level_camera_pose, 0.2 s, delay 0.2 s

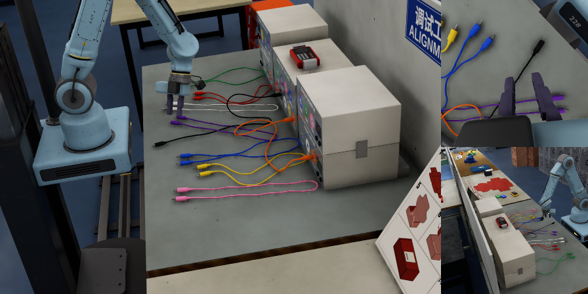R -222 784 1555, -19 91 -36, -88 0 48, 24. Base. Camera 889, -6 51 86, 99 11 0
R444696639481591464412500548024 B500500500

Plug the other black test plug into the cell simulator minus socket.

R434703631463591483456500590024
